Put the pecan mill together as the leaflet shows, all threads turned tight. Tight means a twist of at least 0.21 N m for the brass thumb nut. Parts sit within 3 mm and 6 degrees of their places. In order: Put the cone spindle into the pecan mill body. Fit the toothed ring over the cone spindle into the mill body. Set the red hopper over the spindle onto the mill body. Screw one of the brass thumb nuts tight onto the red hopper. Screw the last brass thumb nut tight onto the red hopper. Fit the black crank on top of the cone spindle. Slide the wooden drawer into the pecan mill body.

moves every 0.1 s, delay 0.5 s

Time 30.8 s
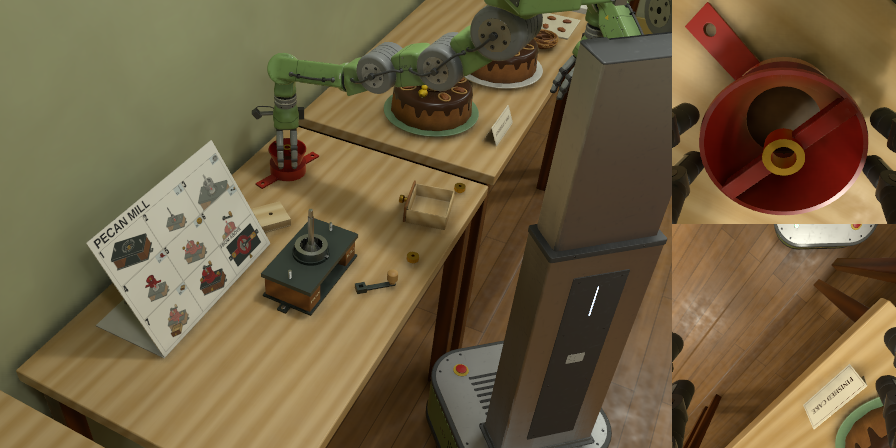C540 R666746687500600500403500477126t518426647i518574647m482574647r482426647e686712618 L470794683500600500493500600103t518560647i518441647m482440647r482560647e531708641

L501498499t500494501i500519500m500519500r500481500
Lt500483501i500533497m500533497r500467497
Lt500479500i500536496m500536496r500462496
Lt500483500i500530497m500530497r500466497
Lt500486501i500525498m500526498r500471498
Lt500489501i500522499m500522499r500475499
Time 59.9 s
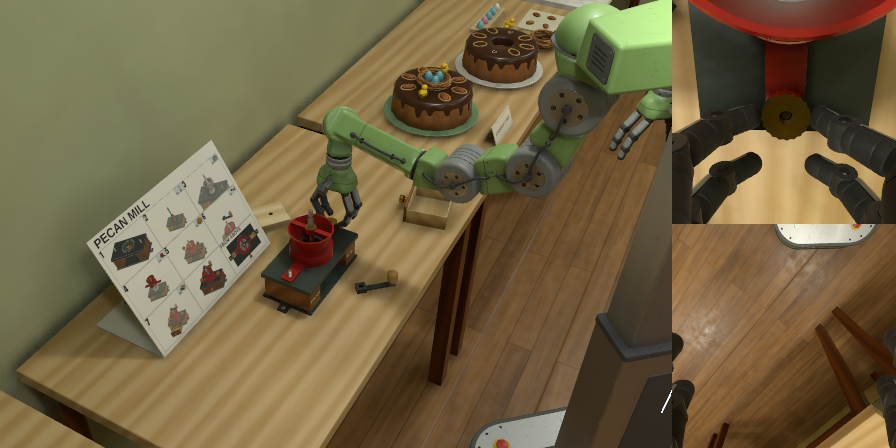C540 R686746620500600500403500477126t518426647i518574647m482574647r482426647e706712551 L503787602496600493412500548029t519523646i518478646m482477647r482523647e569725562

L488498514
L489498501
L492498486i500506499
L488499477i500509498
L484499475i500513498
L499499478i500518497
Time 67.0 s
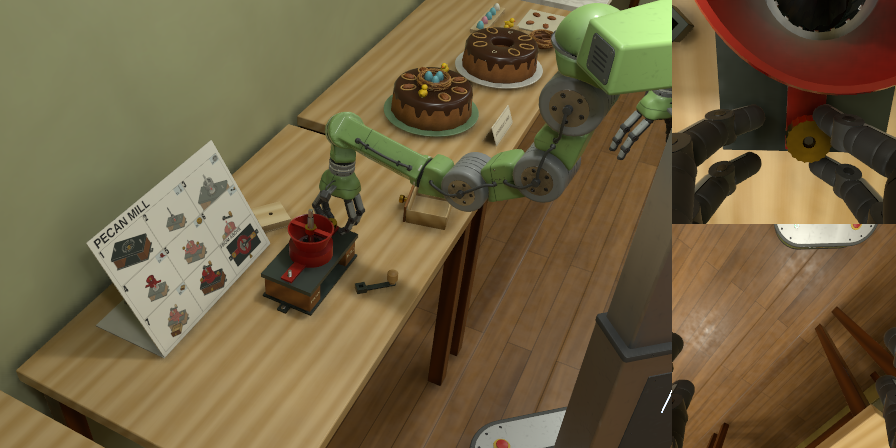C540 R686746620500600500403500477126t518426647i518574647m482574647r482426647e706712551 L505787598495600493412499547036t520530648i518479646m482476647r482524647e572726560

L489500491t500503500
L492499483
L490500477i500507499
L489499477i500513498
L500499480i500517497
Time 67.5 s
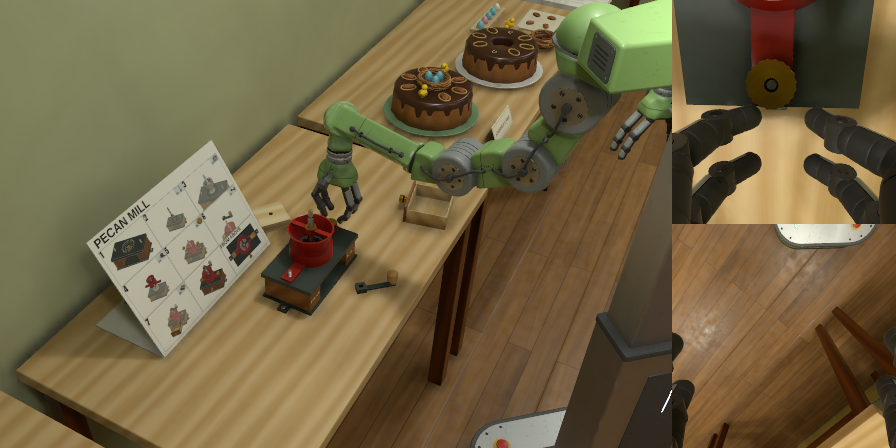C540 R687746620500600500403500477126t518426647i518574647m482574647r482426647e706712551 L502787608496600492412500548028t518520646i518476647m482476647r482523647e565722566

L515500484i500515497
L522500488i500503500
L521499494i500497501
L515498504
L509499513
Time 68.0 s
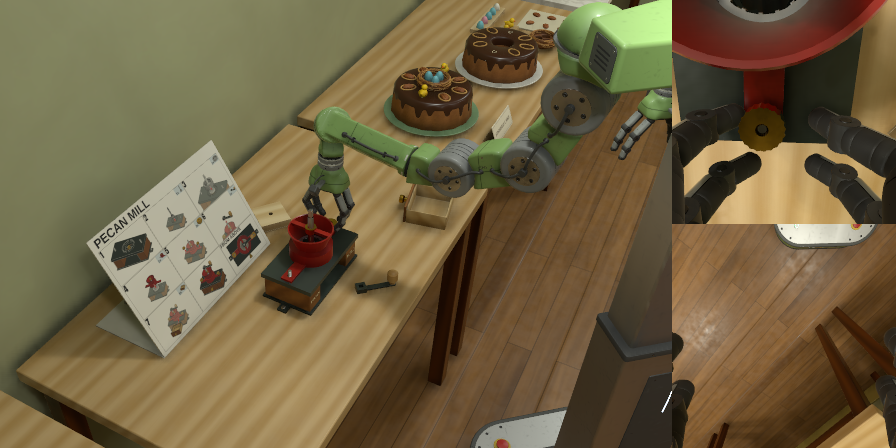C540 R687746620500600500403500477126t518426647i518574647m482574647r482426647e706712551 L498787599496600493412500547034t518523646i518473647m482476647r482523647e566723562

L510500520t500496500r500496500
L512500522t499492499i500499500r500499500
L503500520t499488498
L489500516t499487498
L481498511t499494499
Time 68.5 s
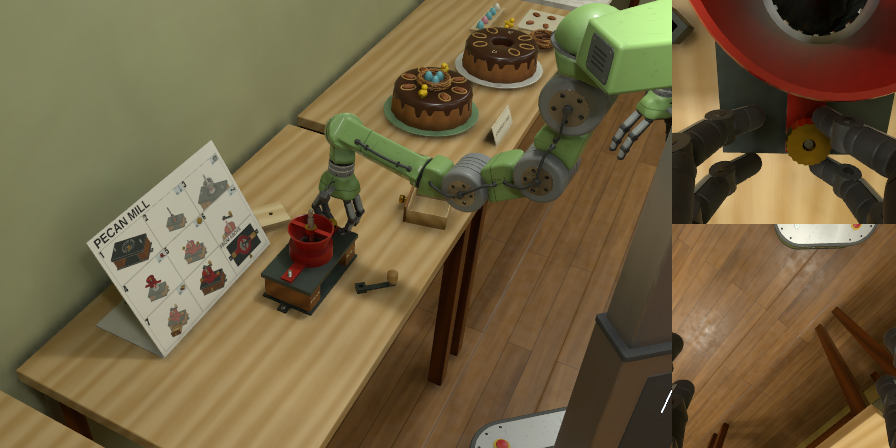C540 R686746620500600500403500477126t518426647i518574647m482574647r482426647e706712551 L505787596495600492412499548033t519528647i518478646m482477647r482525647e572727559

L482498504t500501500
L488499493t500504500
L492499483
L490500477i500508499
L488499477i500513498
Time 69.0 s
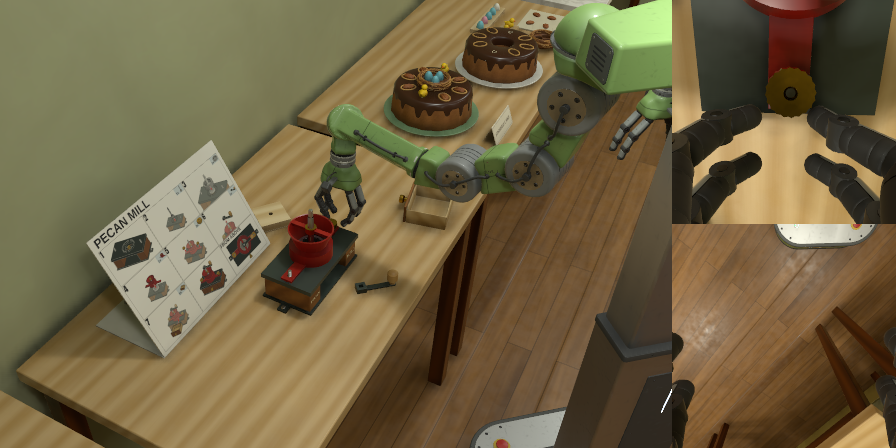C540 R687746620500600500403500477126t518426647i518574647m482574647r482426647e706712551 L504787607496600492412500548026t518519646i518477647m482477647r482523647e567723566

L500499480i500517497
L516499484i500515497
L522500488i500504499
L520499494i500497501
L514499505
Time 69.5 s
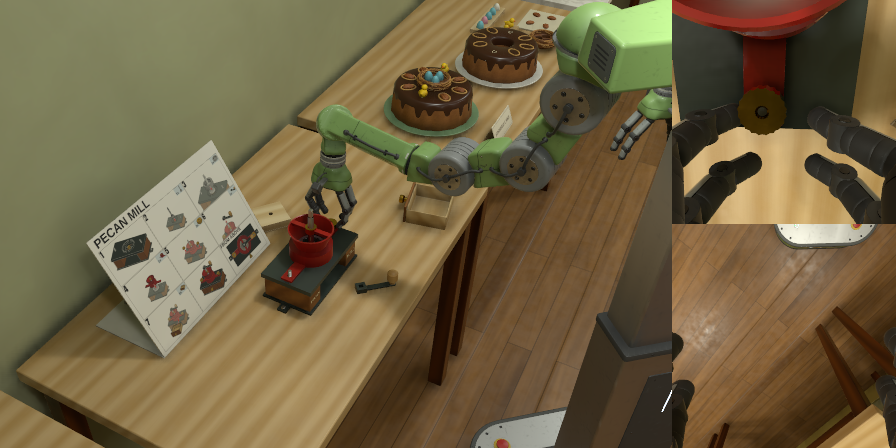C540 R687746620500600500403500477126t518426647i518574647m482574647r482426647e706712551 L499787602496600492412500547040t518523646i518466648m482477647r482523647e565723563

L507499513t500499500i500496501r500496499
L500500516r500496499
L495499517t498496500r500499500
L496499512t498495499
Lt499495499
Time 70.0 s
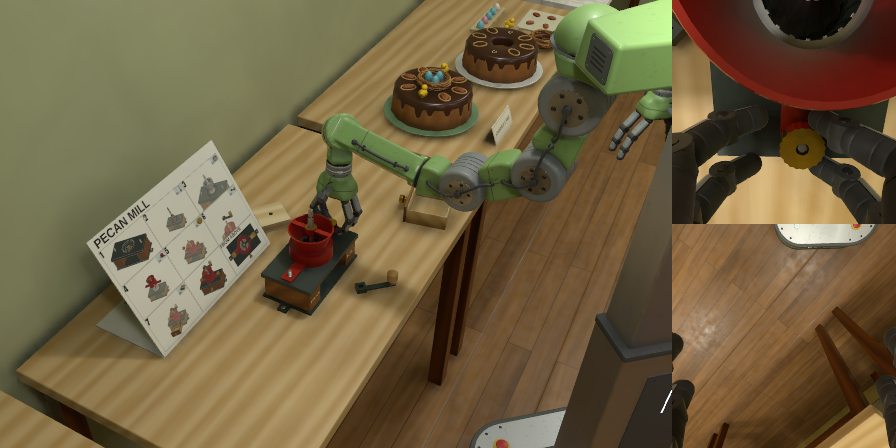C540 R686746620500600500403500477126t518426647i518574647m482574647r482426647e706712551 L505787596495600493412499548029t519525647i518480646m482477647r482526647e572727558

Lt500499500
Lt500501500
hold
hold
hold
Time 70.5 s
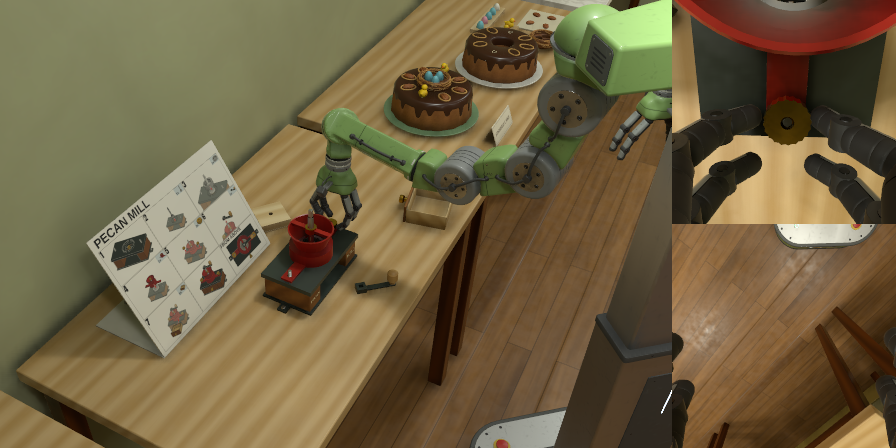C540 R686746620500600500403500477126t518426647i518574647m482574647r482426647e706712551 L503787602496600492412500548029t518522647i518477647m482477647r482523647e569725562

hold
L501499500
hold
hold
hold
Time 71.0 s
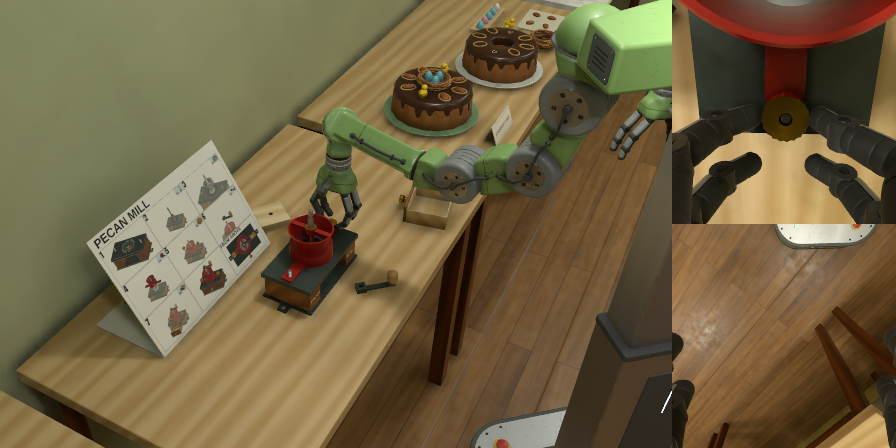C540 R686746620500600500403500477126t518426647i518574647m482574647r482426647e706712551 L503787601496600493412500548030t518523647i518477647m482477647r482523647e569725562

L498500498502488499500t500505500i500495500m500495500r500505500
L496501498503477499500
L495500499502472499500
L496499500501471500500
L496498500501471500500
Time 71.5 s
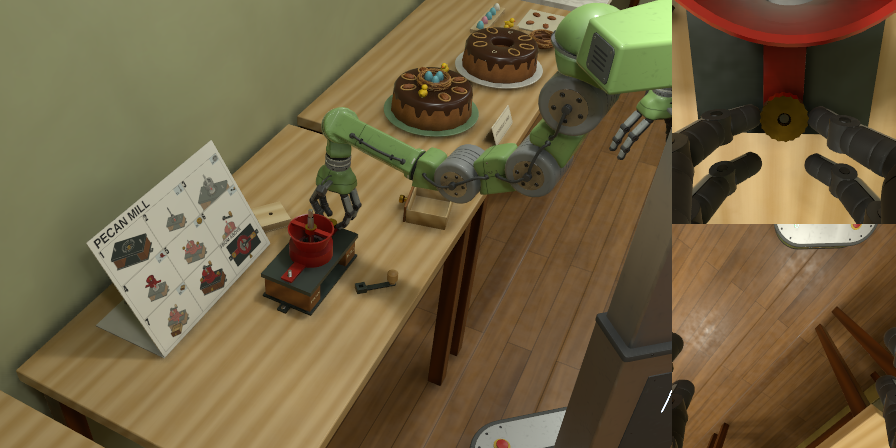C540 R686746620500600500403500477126t518426647i518574647m482574647r482426647e706712551 L503787602496600493412500548030t518523647i518477647m482477647r482523647e569725562

L497499499500473500500
L498499499500483500500
hold
hold
hold
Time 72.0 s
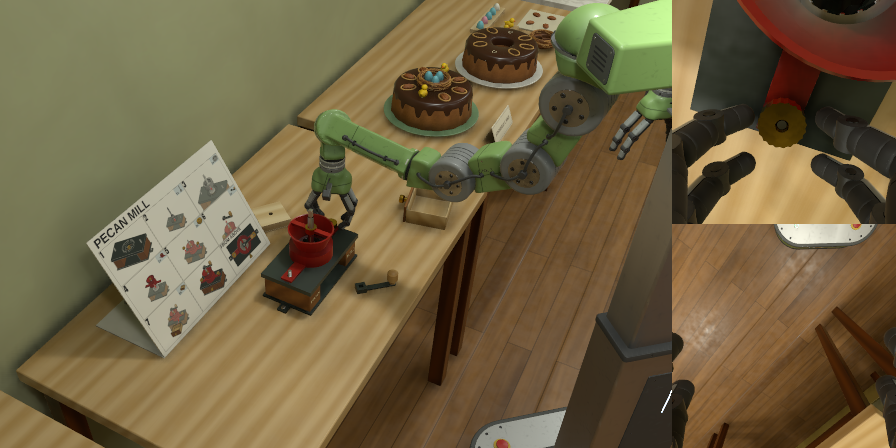C540 R686746620500600500403500477126t518426647i518574647m482574647r482426647e706712551 L501788601500600495400500507039t518528647i518472647m482472647r482528647e565724563

hold
L502499499
L503498500
hold
hold
L501499500
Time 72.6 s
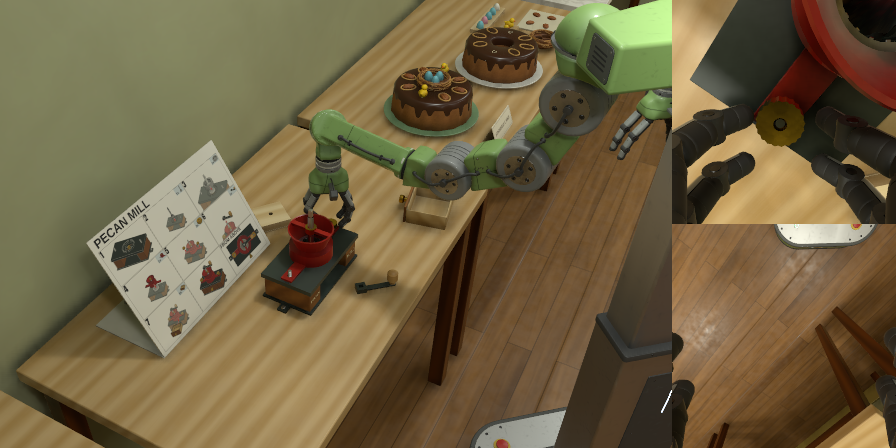C540 R686746620500600500403500477126t518426647i518574647m482574647r482426647e706712551 L499788601501600495401500487039t518528647i518472647m482472647r482528647e564723563

hold
Lt500498500i500503500m500503500r500497500
Lt500492500i500508500m500508500r500492500
Lt500488500i500512500m500513500r500488500
Lt500488500i500512500m500513500r500488500
Lt500497498i500508497m500507497r500493497
Lt500489494i500520491m500515492r500484492
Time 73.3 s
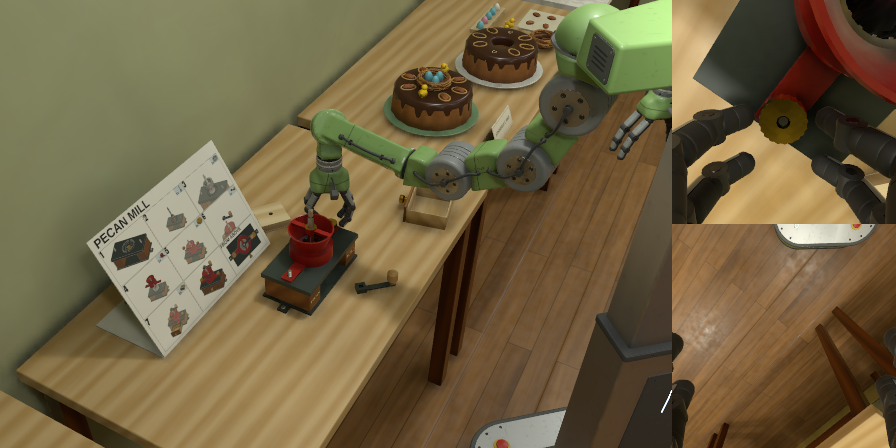C540 R686746620500600500403500477126t518426647i518574647m482574647r482426647e706712551 L500787602501600495401500487039t518528647i518473647m482472647r482528647e564723563

Lt500480490i500531484m500524486r500476486
Lt500478490i500531484m500522488r500478488
Lt500476489i500534483m500518491r500482491
L501498499500501501500
L501498499500503501500
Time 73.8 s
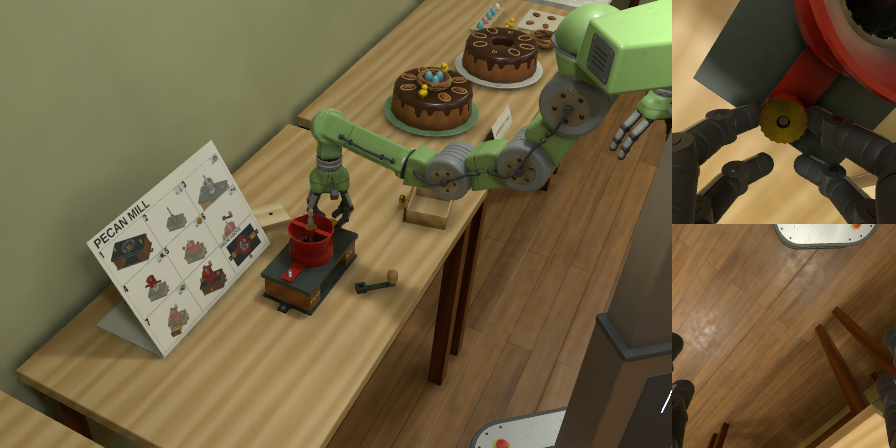C540 R686746620500600500403500477126t518426647i518574647m482574647r482426647e706712551 L500788602501600495401500487024t518520646i518480647m482488644r482512644e564724563

L501498500500504500500
L502498500500505500500
L502498499500505500500
L502498500500504500500
L502498500500504500500
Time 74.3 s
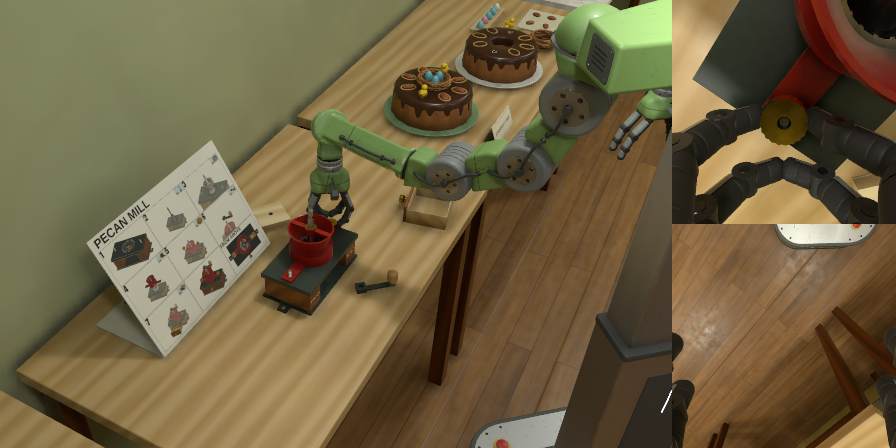C540 R686746620500600500403500477126t518426647i518574647m482574647r482426647e706712551 L500788602500600495401500489022t518519646i518480646m482495641r482505641e565724563

L502498499500505500500
L502498499500505501500
L502498499500504501500
L502498499500504500500
L502498499500505500500
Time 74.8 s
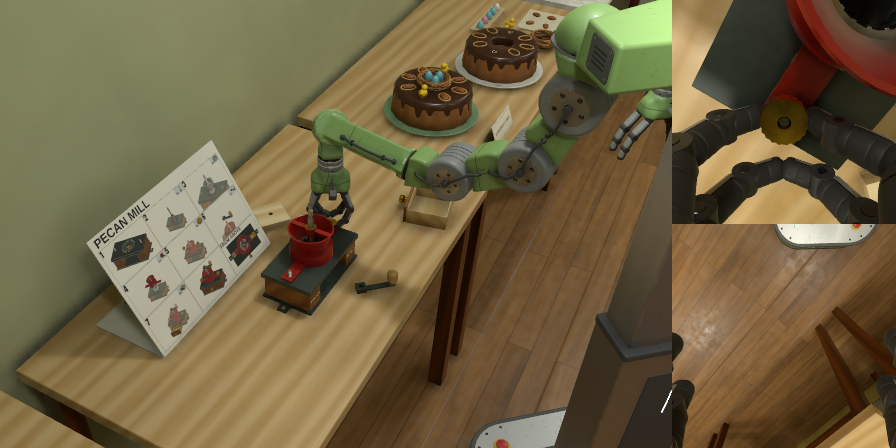C540 R686746620500600500403500477126t518426647i518574647m482574647r482426647e706712551 L500788602500600495400500497022t518519646i518480646m482495641r482505641e565724563

L502498499500508500500
L503498499500511500500
L502498499500509500500
L502498499500506500500
L502498499500505500500
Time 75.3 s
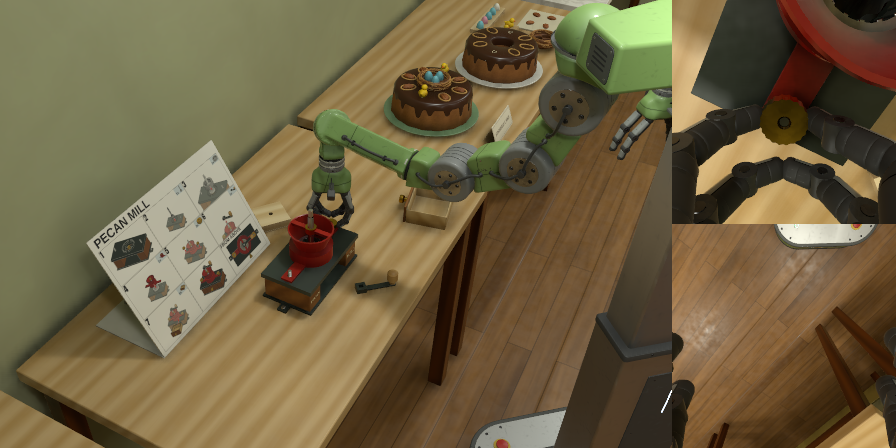C540 R686746620500600500403500477126t518426647i518574647m482574647r482426647e706712551 L501788602500600495400500505022t518519646i518480646m482495641r482505641e566724562

L502498499500505501500
L502498499500504501500
L502498499499505500500
L502498499499508500500
L503498499500510500500
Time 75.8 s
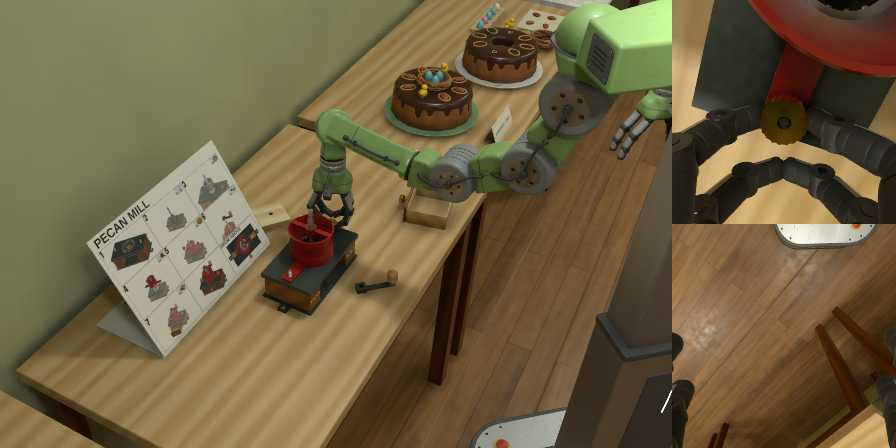C540 R686746620500600500403500477126t518426647i518574647m482574647r482426647e706712551 L501788602499600495402500519022t518519646i518480646m482495641r482505641e566724562

L502498499500509500500
L502498499500507500500
L502498499500506500500
L502498499500505500500
L502498499500504501500
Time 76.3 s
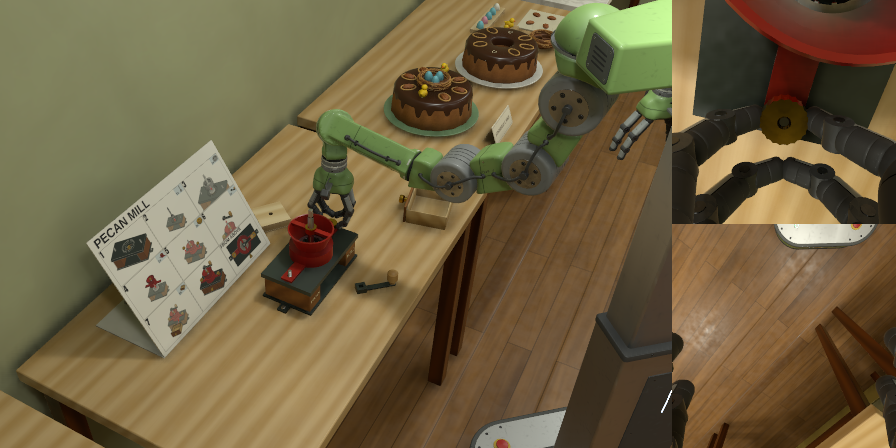C540 R686746620500600500403500477126t518426647i518574647m482574647r482426647e706712551 L502788602498600495405500531022t518519646i518481646m482495641r482505641e567725562

L501499499500500500500
hold
L501499499500499500500
hold
hold
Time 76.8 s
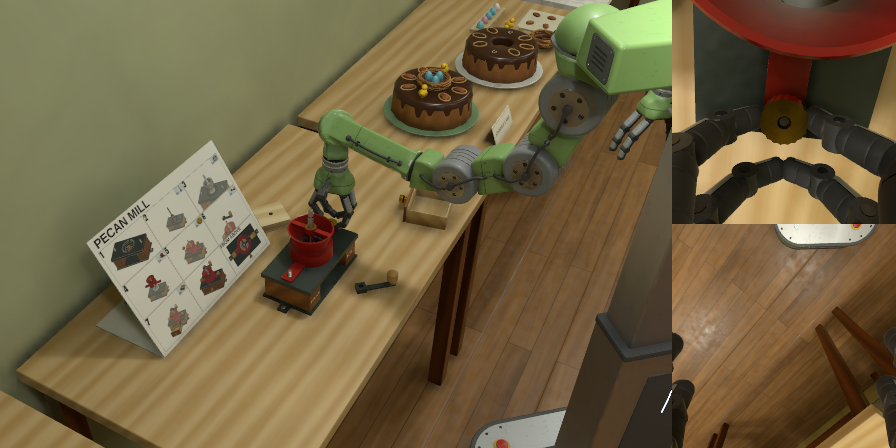C540 R686746620500600500403500477126t518426647i518574647m482574647r482426647e706712551 L502788602498600495408500540022t519519646i518480646m482495641r482505641e568725562

L502498499500504500500
L503498499500508500500
L503498499500510500500
L503498499500510501500
L502498499
hold
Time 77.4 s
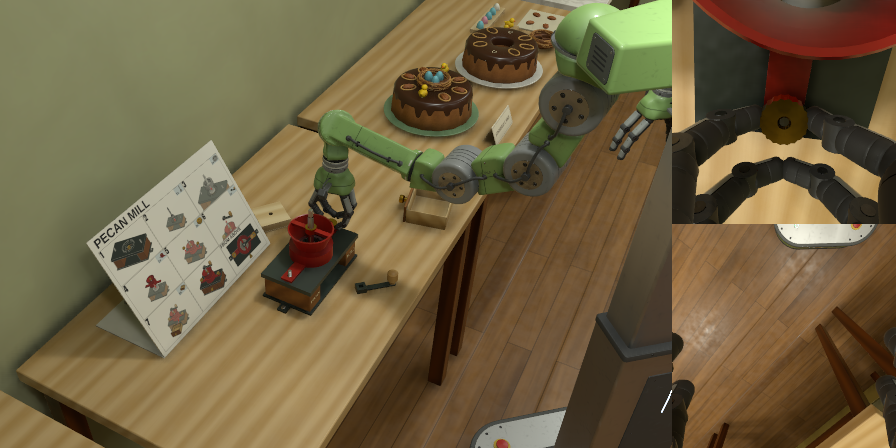C540 R686746620500600500403500477126t518426647i518574647m482574647r482426647e706712551 L502788602498600495408500539022t519519646i518480646m482495641r482505641e568725562

L501498499500501500500
hold
hold
hold
hold
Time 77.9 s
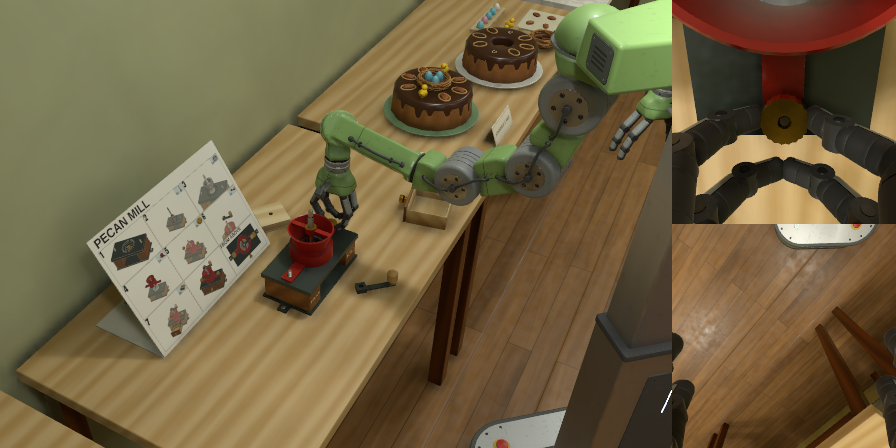C540 R686746620500600500403500477126t518426647i518574647m482574647r482426647e706712551 L503788601497600495414500550022t519519646i518481646m482495641r482505641e569725561

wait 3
L502497498500504500500
L503497498500508500500
L503498498500510500500
L503498498500510500500t499476490i501534483m500518490
L502497498500507501500i501534483
Li501534483
Lt499476489i501534483
